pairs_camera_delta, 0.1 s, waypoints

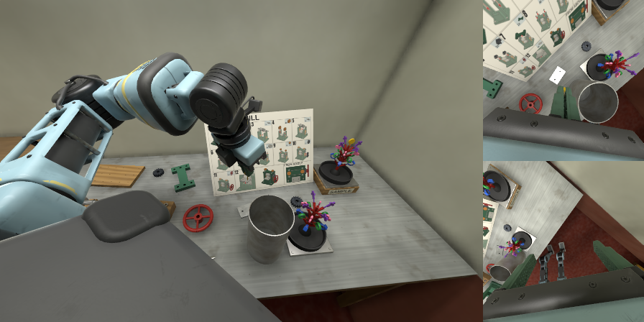R 462 30 176, 0 75 66, 81 39 -44, 110. L 15 23 407, 23 58 78, 67 49 -56, 2. Base. Head 36 41. Camera 523, 0 -75 -66

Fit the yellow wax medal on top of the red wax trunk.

R: position x=+1 y=+1 z=+0 rotation rx=-0.1 ry=+0.0 rz=+0.2 | L: position x=+42 y=+8 z=-9 rotation rx=+0.0 ry=+6.4 rz=+4.6 grip=-2 | base forward=+0 left=+0 turn_left=+0.0 | head pan=-0.4 tilt=-0.2
